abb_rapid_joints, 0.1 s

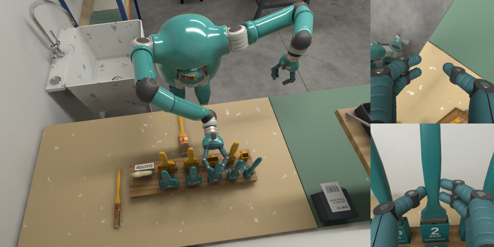R joints 132 28 -115 95 18 -84 -144, 683 26 182, 100 -3 -5, -3 -100 2, 17, tips 0 -16 144, 12 19 146, -12 17 145. L joints 132 132 -87 133 112 -102 -119, 278 425 178, -1 0 -100, 85 52 -1, 33, tips 0 26 145, 12 -25 147, -12 -25 147. Torso joints 397. Base. Camera 906 -91 1010, -48 2 -88, 12 99 -5
T_ROB_R: MoveAbsJ [131.6,27.9,-114.8,95.1,18.0,-84.3,-143.9], vmax, fine, tool0;
T_ROB_R: g_MoveTo 16.9;
T_ROB_R: Set_thumb [0.0,-16.4,143.6];
T_ROB_R: Set_index [11.5,18.6,145.6];
T_ROB_R: Set_middle [-11.5,16.6,145.1];
T_ROB_L: MoveAbsJ [131.7,132.2,-87.1,132.9,112.2,-102.2,-118.8], vmax, fine, tool0;
T_ROB_L: g_MoveTo 33.3;
T_ROB_L: Set_thumb [0.0,25.5,145.2];
T_ROB_L: Set_index [11.5,-24.9,146.9];
T_ROB_L: Set_middle [-11.5,-24.8,146.5];
Set_torso [396.7];
Set_base [0.0,0.0,0.0];

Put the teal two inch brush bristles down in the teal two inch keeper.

T_ROB_R: MoveAbsJ [130.8,27.5,-115.0,94.7,17.5,-84.5,-143.4], vmax, fine, tool0;
T_ROB_R: g_MoveTo 2.0;
T_ROB_R: Set_thumb [0.0,0.8,136.2];
T_ROB_R: Set_index [11.5,2.7,140.0];
T_ROB_R: Set_middle [-11.5,2.4,139.7];
T_ROB_L: g_MoveTo 33.0;
T_ROB_L: Set_thumb [0.0,25.8,145.2];
T_ROB_L: Set_index [11.5,-24.8,147.0];
T_ROB_L: Set_middle [-11.5,-24.9,146.4];
Set_base [0.2,0.0,0.0];
